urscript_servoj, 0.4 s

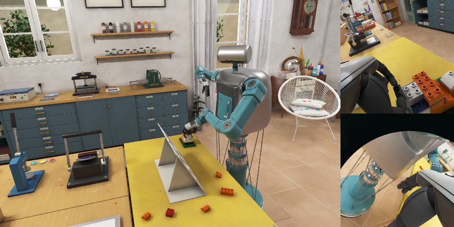R joints -54 41 89 136 129 -115 -74, 102 -398 290, 1 0 -100, 0 100 0, 96, tips 15 -12 123, 21 106 124, 4 106 125. L joints 54 25 -87 118 10 -73 99, 392 -34 98, 0 -40 -92, -100 6 -2, 16, tips 17 -25 107, 17 -67 108, 6 -45 63. Torso joints 337. Base. Camera 853 1319 756, -22 -92 -33, -97 25 -5
servoj([-0.9391, 0.7082, 1.5513, 2.3768, 2.2497, -2.0072, -1.2943]) # right
rq_move(0) # right
set_thumb([0.015, -0.012, 0.123]) # right
set_index([0.021, 0.106, 0.124]) # right
set_middle([0.004, 0.106, 0.125]) # right
servoj([0.9378, 0.4349, -1.5112, 2.0617, 0.1822, -1.2760, 1.7311]) # left
rq_move(213) # left
set_thumb([0.017, -0.025, 0.107]) # left
set_index([0.017, -0.067, 0.108]) # left
set_middle([0.006, -0.045, 0.063]) # left
set_torso([0.337])
set_base([0.000, 0.000, 0.0000])

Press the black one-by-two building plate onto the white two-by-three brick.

servoj([-0.9392, 0.7084, 1.5523, 2.3773, 2.2499, -2.0074, -1.2935]) # right
servoj([0.9275, 0.4437, -1.5111, 2.0605, 0.1688, -1.2530, 1.7370]) # left
rq_move(253) # left
set_thumb([0.016, -0.030, 0.105]) # left
set_index([0.018, -0.061, 0.106]) # left
